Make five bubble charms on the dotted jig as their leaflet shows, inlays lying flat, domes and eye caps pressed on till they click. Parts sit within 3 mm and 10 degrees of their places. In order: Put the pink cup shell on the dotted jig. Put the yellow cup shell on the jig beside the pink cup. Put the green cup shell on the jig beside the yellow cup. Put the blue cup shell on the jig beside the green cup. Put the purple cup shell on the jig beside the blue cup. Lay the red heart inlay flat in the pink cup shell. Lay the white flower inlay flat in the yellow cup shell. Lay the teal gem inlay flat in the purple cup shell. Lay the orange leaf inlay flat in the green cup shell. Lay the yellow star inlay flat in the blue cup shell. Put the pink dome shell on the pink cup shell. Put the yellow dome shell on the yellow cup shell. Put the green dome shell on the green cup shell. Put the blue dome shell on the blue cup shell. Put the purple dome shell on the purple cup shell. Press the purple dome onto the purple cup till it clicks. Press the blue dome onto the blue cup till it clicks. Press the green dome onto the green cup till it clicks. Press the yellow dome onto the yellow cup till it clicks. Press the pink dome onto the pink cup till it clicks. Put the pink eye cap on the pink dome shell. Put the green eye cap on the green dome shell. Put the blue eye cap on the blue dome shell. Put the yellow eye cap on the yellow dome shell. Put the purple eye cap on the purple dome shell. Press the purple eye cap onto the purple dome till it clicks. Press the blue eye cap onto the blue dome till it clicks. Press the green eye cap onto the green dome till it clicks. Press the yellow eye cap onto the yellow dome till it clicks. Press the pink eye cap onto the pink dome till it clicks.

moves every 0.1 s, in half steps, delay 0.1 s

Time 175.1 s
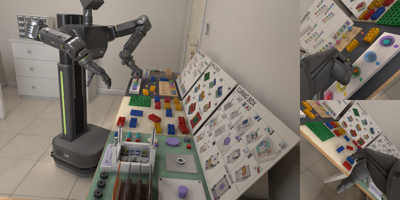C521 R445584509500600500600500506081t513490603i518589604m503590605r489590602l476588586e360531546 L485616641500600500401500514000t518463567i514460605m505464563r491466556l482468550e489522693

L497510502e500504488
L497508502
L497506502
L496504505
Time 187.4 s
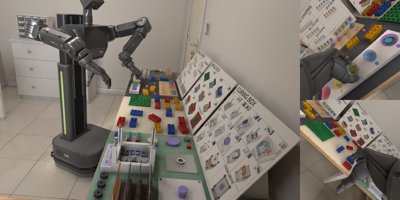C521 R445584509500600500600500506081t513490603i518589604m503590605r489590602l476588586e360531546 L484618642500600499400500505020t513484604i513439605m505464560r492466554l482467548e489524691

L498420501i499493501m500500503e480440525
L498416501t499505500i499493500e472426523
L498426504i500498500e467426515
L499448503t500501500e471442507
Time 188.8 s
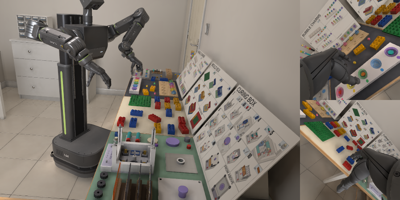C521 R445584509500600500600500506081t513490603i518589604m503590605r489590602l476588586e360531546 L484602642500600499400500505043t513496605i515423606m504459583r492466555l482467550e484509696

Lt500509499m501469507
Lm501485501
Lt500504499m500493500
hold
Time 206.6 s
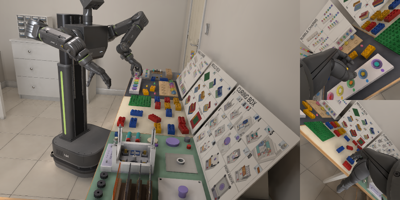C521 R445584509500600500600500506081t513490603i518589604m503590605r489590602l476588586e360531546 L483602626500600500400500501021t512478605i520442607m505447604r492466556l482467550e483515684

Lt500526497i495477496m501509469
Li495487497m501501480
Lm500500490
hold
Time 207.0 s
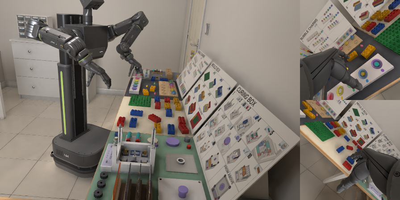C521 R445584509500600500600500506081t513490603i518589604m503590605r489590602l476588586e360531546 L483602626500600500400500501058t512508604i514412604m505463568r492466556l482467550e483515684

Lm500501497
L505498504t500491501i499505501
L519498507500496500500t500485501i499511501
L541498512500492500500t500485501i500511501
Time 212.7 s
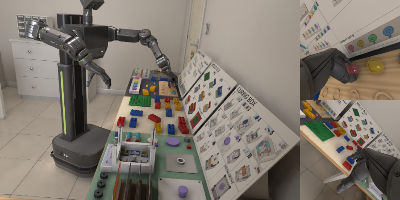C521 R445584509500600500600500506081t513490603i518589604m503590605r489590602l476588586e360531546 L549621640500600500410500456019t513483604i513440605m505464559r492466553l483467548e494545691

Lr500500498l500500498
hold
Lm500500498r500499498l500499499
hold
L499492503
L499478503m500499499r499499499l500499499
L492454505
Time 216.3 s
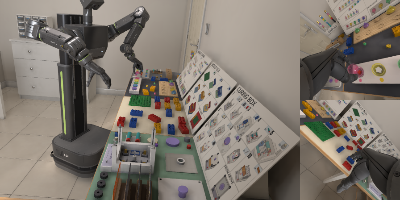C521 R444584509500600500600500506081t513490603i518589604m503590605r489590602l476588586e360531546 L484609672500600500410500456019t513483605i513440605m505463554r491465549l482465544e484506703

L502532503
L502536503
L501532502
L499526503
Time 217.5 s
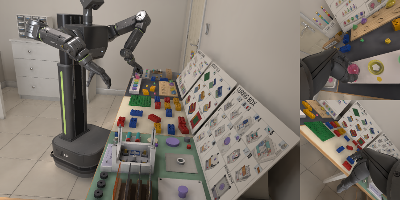C521 R444584509500600500600500506081t513490603i518589604m503590605r489590602l476588586e360531546 L485616673501600500410500456019t513483605i513440605m505463554r491465549l482465544e487513700

Lt500501500i500499500
Lt500502500
Lt500502500i500498500
Lt500502500i500498500
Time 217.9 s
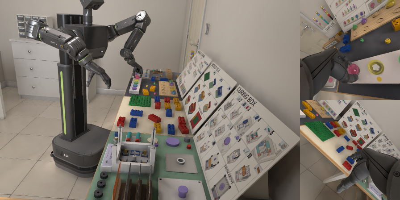C521 R445584509500600500600500506081t513490603i518589604m503590605r489590602l476588586e360531546 L485616673501600500410500456022t513485605i512438605m505463554r491465549l482465544e487513700

Lt500505500i500494500m500500501r500500501l500500501
Lt500505500m500501504r500501504l500500502
Li500496500m500501506l500500503
Li500498500m500500505r500500503l501501504
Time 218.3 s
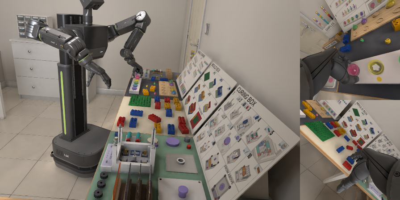C521 R445584509500600500600500506081t513490603i518589604m503590605r489590602l476588586e360531546 L485616673501600500410500456029t512490605i512433605m505463557r491466551l482466546e487513700

L499498503m500500504r500500502
L499486503r500500502l500501502
L501472502e488474510
L510448493500504500500r500500501e479454523
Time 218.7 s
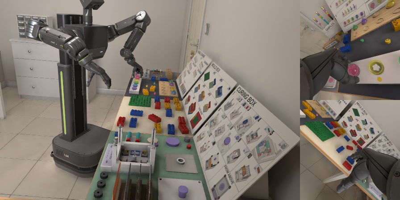C521 R445584509500600500600500506081t513490603i518589604m503590605r489590602l476588586e360531546 L485616673501600500410500456030t512491605i512432605m505464562r491466554l482467549e487513700

L524432482500506500500r500500501l501500501e471444533
L551432462500510500500e476452532
L577442443500514500500e484470523
L598458427500516500500e494490506
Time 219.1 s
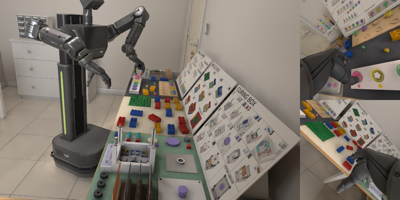C521 R444584509500600500600500506081t513490603i518589604m503590605r489590602l476588586e360531546 L489606669500600500409500459030t512491605i512432605m505464562r491466555l482467550e483506704

L610472419500518500500
L615482416499518498500e523536495
L616490415499520498500
L616494415499520498500e535562487
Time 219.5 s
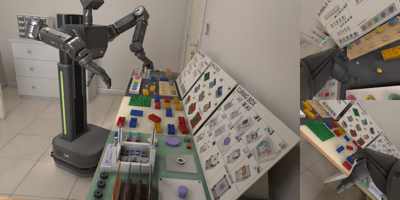C521 R445584509500600500600500506081t513490603i518589604m503590605r489590602l476588586e360531546 L505602657500600500405500468030t513491605i512432605m505464562r491466555l482467550e483506704

L616498415499518498500e534568478
L616498415499518498500e534578475
L616500415496518498500e530582466
L616500415496518498500e524582456
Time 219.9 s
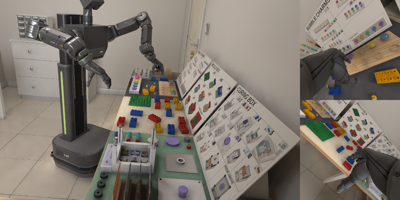C521 R445584509500600500600500506081t513490603i518589604m503590605r489590602l476588586e360531546 L523601643500600501403500477030t513491605i512432605m505464562r491466555l482467550e488515702

L616502418498518497500e519590449
L606504424498516497500
L592506433499514498500
L568512454498512497500e503568453
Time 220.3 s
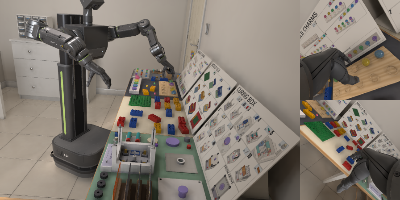C521 R445584509500600500600500506081t513490603i518589604m503590605r489590602l476588586e360531546 L542602629499600500401500487030t513491605i512432605m505464562r491466555l482467550e492530693

L544518469e503562467
L522522486e505550485
L511522495499502498500
L503516501
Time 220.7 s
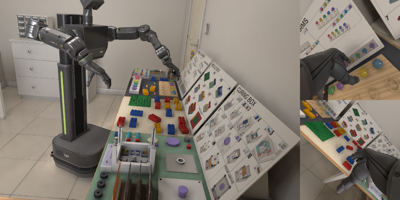C521 R445584509500600500600500506081t513490603i518589604m503590605r489590602l476588586e360531546 L547604625500600500400500490030t513491605i512432605m505464562r491466555l482467550e492537689

hold
hold
hold
hold
L499500503
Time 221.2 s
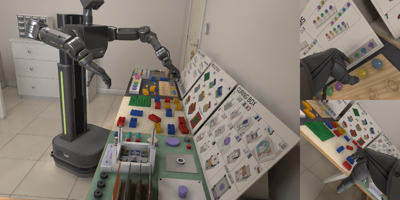C521 R445584509500600500600500506081t513490603i518589604m503590605r489590602l476588586e360531546 L548606625500600500400500490030t513491605i512432605m505464562r491466555l482467550e492539689

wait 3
L501510502
L501520502
L503536501498500501500
L501546502
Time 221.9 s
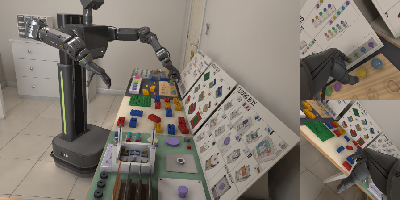C521 R445584509500600500600500506081t513490603i518589604m503590605r489590602l476588586e360531546 L548608625500600500400500490030t513491605i512432605m505464562r491466555l482467550e492540689

L501552502e499548496
L499554503e501550494
L499548503
L499540503
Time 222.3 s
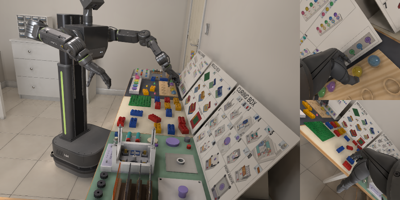C521 R445584509500600500600500506081t513490603i518589604m503590605r489590602l476588586e360531546 L548615625500600500400500490030t513491605i512432605m505464562r491466555l482467550e492546688

L497530502
L497520502
hold
hold
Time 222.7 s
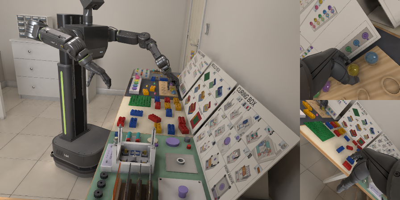C521 R445584509500600500600500506081t513490603i518589604m503590605r489590602l476588586e360531546 L548620625500600499400500490030t513491605i512432605m505464562r491466555l482467550e492550687

hold
L499500503
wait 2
Lt500498500i500503500
Lt500496500i500505500
Lt500495500i500505500
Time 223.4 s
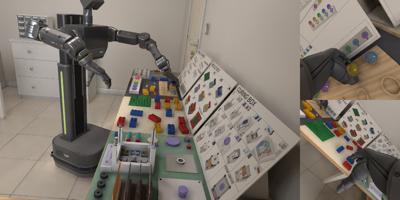C521 R445584509500600500600500506081t513490603i518589604m503590605r489590602l476588586e360531546 L548621625500600499400500490030t513491605i512432605m505464562r491466555l482467550e492550687

Lt500496500i500505500
Lt500496500i500505500
Lt500495500i500505500
Lt500495500i500505500m500500501
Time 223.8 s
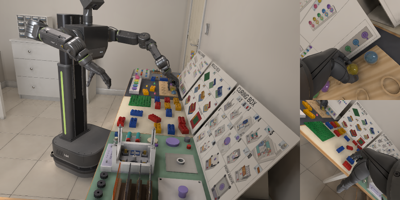C521 R445584509500600500600500506081t513490603i518589604m503590605r489590602l476588586e360531546 L548621625500600499400500490022t513486605i513438605m505464562r491466555l482467550e492550687

Lt500498499i500503499
Lt500494498i501507498m500500498r500500498l500500498
Lt500493498i501508498
Lt501492499m500500497r500500498l500500498
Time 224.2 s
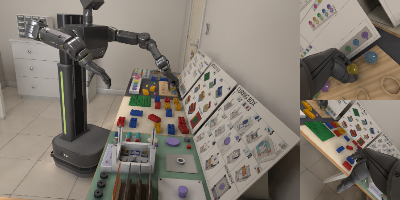C521 R445584509500600500600500506081t513490603i518589604m503590605r489590602l476588586e360531546 L548621625500600499400500490020t513484604i512440605m505464562r491466555l482467550e492550687

Lm500500497r500500498l500500498
Lr500500498
Lm500500497r500500498l501500498
hold
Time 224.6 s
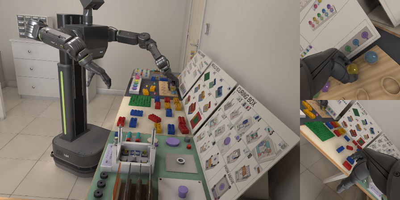C521 R445584509500600500600500506081t513490603i518589604m503590605r489590602l476588586e360531546 L548621625500600499400500490019t513484604i513441605m505464557r492466551l482467546e492550687

Lm500500498r500500498l500499498
hold
L499496503
L498484504m500499499r500499499l500499499
L496466505
L487438509
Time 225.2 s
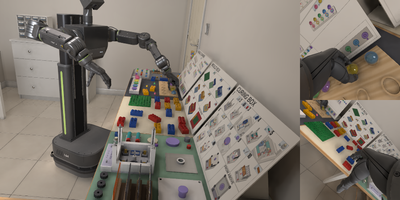C521 R445584509500600500600500506081t513490603i518589604m503590605r489590602l476588586e360531546 L548619625500600500400500490019t513484604i513441605m505463555r492465549l482465544e492549688

L472416516
L441414531e511424557
L409422547e511418572
L384442561e505412573
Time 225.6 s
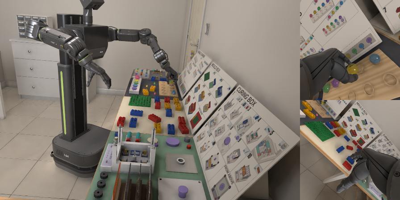C521 R445584509500600500600500506081t513490603i518589604m503590605r489590602l476588586e360531546 L544609627500600499400500490020t513484604i513441605m505463555r492465549l482465544e494543692

L368460569e497414569
L363476572e488414555
L360488574e484422546
L358496575e479424530
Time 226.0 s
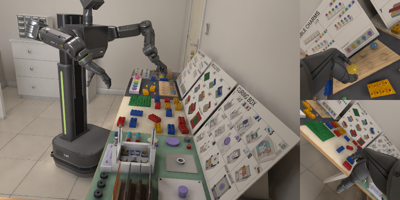C521 R444584509500600500600500506081t513490603i518589604m503590605r489590602l476588586e360531546 L525602636501600498400501491020t513484604i512441605m505463555r492465549l482465544e494529704

L358500575e473422517
L357504577e472428504
L358506575e468432492
L368510572e468442480
